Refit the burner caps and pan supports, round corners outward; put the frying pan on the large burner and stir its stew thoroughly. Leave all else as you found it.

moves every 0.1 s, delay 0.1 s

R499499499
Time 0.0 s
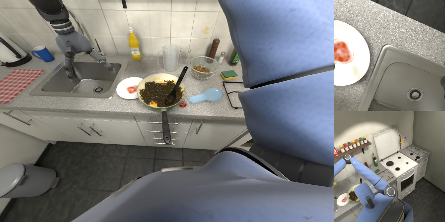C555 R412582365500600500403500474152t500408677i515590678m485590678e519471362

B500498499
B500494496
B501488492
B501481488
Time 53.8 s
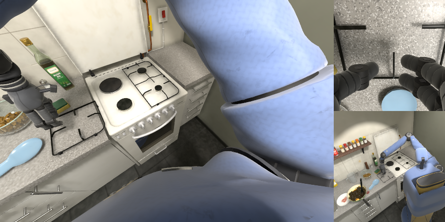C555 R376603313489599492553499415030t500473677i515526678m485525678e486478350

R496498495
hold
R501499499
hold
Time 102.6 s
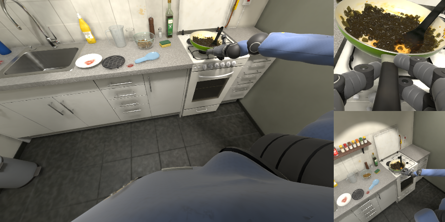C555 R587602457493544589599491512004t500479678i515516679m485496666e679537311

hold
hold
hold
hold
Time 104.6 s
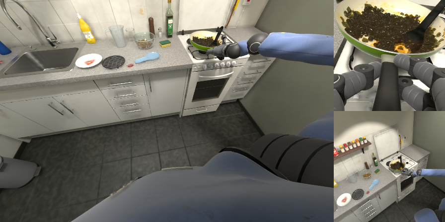C555 R587602457493544589599491512004t500479678i515515679m485496666e679537311

hold
hold
hold
hold
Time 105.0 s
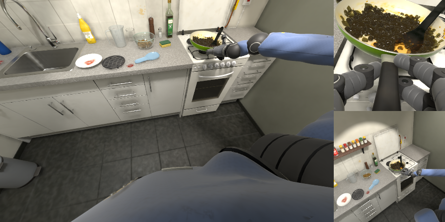C555 R587602457493544589599491512004t500479678i515516679m485496666e679537311

hold
hold
hold
hold
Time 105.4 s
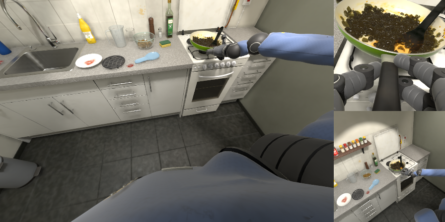C555 R587602457493544589599491512004t500479678i515515679m485496666e679537311

hold
hold
hold
hold
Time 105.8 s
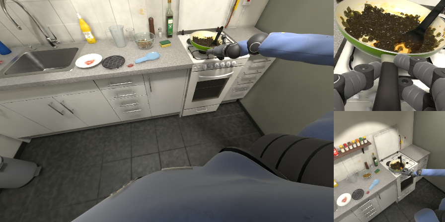C555 R587602457493544589599491512004t500479678i515515679m485496666e679537311

R497496499
R498502499505499498500
R500507499503499497500e498503508
R500510499503500497500
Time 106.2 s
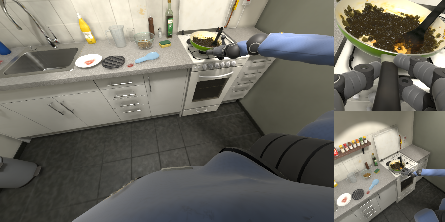C555 R587603457494545589599490512004t500479678i515516679m485496666e679537312

R499508499504500498500
R499504498503500499500
R498501498502500500500
R497500499501500500500
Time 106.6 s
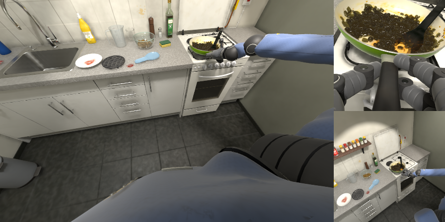C555 R588609457496549587598487512004t500479678i515515679m485496666e677535315

R498501499499500499500
R499500499499499499500t500501498m500498499e499514507
Rm500496499e501515503
Rt500502497m500495498e499508503
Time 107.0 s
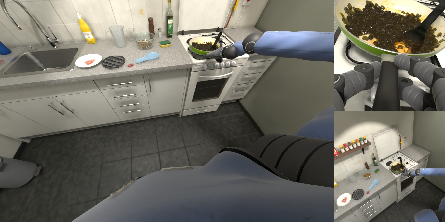C555 R587608458496551586598486513004t500479678i515516679m485496666e677535317

Rt500506496m500495497e498502505
R499499498499500500500t500510496m500497497
Rt500513496m500498497
R499500499493500500500t500512497i500495499m500499498
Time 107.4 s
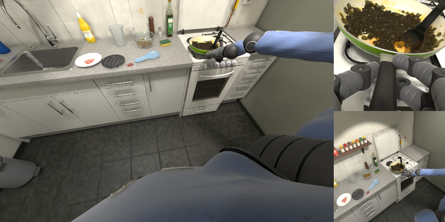C555 R587608458496550586598486513004t500476676i515513678m485493666e677535316

Rt500504499i500498499m500499499
Rt500498500i500499500m500499500
Rt500496500i500501500m500501500
R500499499t500495499i500500499m500503500
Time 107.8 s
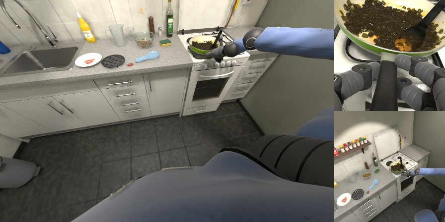C555 R587609458496554584598487513006t500477677i515517679m485494666e676534318

Rt500495499i500502499m500504500
Rt500489500i500515499m500524508
Rt500482501i500521499m500540511
Ri500525499m500546510
